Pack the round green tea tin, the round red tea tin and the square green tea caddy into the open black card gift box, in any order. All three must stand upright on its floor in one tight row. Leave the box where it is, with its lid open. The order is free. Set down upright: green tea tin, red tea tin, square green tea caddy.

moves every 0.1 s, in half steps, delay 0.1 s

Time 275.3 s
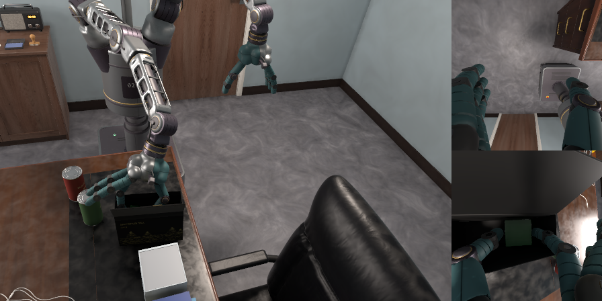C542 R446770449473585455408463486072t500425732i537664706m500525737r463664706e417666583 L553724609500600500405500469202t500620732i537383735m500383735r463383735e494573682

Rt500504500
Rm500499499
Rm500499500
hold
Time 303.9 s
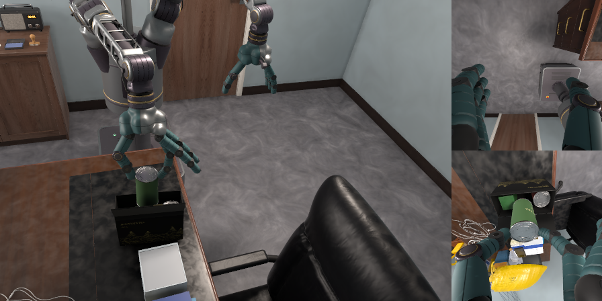C542 R461722453509595470599495515070t500444731i537664706m500542737r463664706e392641575 L553724609500600500405500469202t500620732i537383735m500383735r463383735e494573682

R493534505
R495530505
R497524504
R497514504
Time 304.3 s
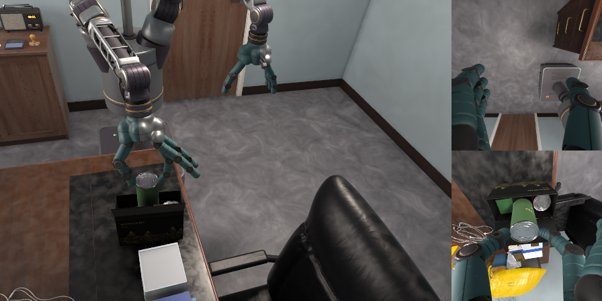C542 R460730453512595471598492516070t500444731i537664706m500542737r463664706e389640573 L553724609500600500405500469202t500620732i537383735m500383735r463383735e494573682

R495502503
R495496503
hold
R497496506500498498500
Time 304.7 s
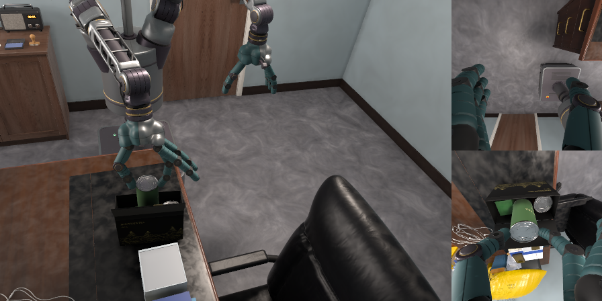C542 R460732453512595471598492516070t500444731i537664706m500542737r463664706e389641573 L553724609500600500405500469202t500620732i537383735m500383735r463383735e494573682

hold
hold
hold
hold
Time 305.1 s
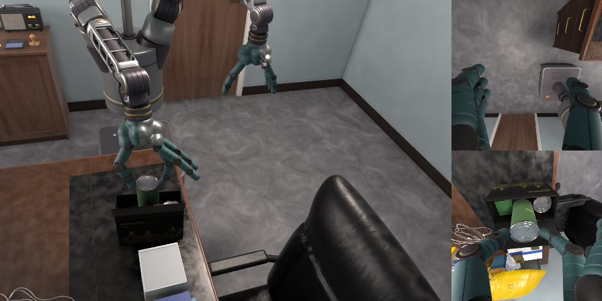C542 R461732453513595471598492517070t500444731i537664706m500542737r463664706e388640573 L553724609500600500405500469202t500620732i537383735m500383735r463383735e494573682

R495494505
hold
R495494505
R495496505
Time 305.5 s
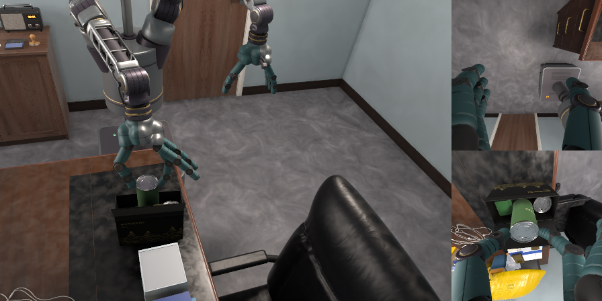C542 R460732454513595471598492517070t500444731i537664706m500542737r463664706e388640573 L553724609500600500405500469202t500620732i537383735m500383735r463383735e494573682

hold
hold
R497502504
R497508504
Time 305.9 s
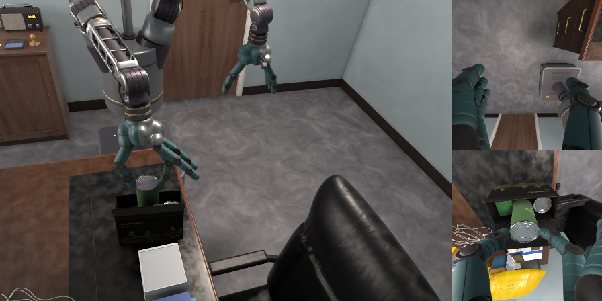C542 R460732454513595471598492517070t500444731i537664706m500542737r463664706e387639573 L553724609500600500405500469202t500620732i537383735m500383735r463383735e494573682

R497516504
R495518503
R495526503
R495532503
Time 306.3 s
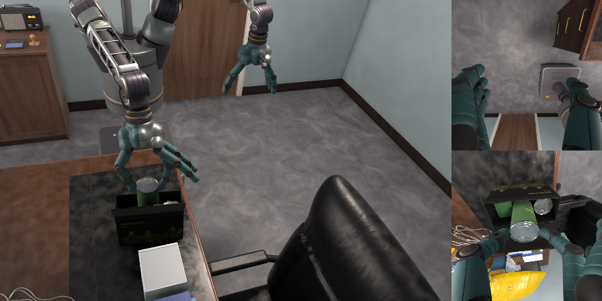C542 R460737454513595471598492517070t500444731i537664706m500542737r463664706e387641572 L553724609500600500405500469202t500620732i537383735m500383735r463383735e494573682

R497546504498500500500
R497554504
R497560504
R497560504
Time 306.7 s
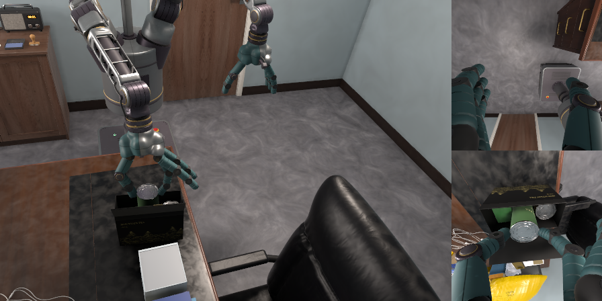C542 R460746454513595471598492517070t500444731i537664706m500542737r463664706e387643572 L553724609500600500405500469202t500620732i537383735m500383735r463383735e494573682

R499558504498500502500
R497554504
R499544504498498500500
R495534503
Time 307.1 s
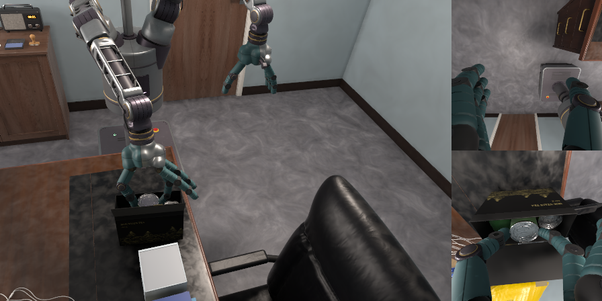C542 R461759454512595470598493517070t500444731i537664706m500542737r463664706e389649570 L553724609500600500405500469202t500620732i537383735m500383735r463383735e493573682

R497520504
R497512505
R497502504
Rt500498501
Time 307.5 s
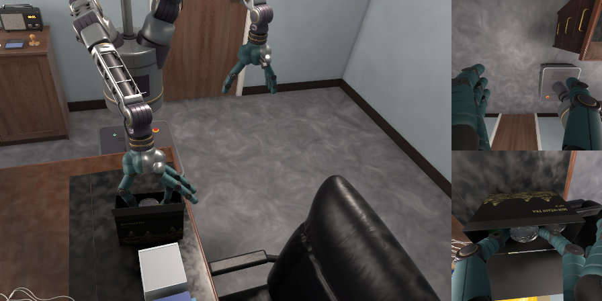C542 R460765454513595470598493518070t500444731i537664706m500542737r463664706e388652570 L553723609500600500405500469202t500620732i537383735m500383735r463383735e494573682

hold
Rt500497502
R495504503
Rt500495501m500504500
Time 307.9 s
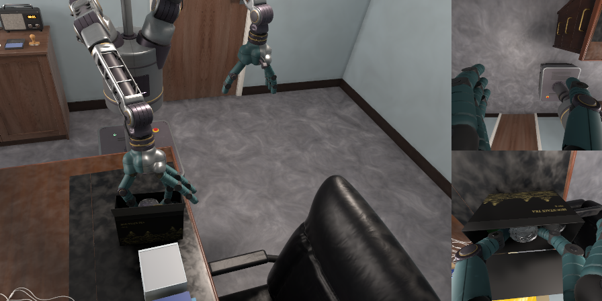C542 R461765454512595470598493518071t500441733i537664706m500540737r463664706e389652570 L553724609500600500405500469202t500620732i537383735m500383735r463383735e494573682

Rt500494500m500508500
Rt500493499m500510500
Rt500493498m500505500
Rm500498500
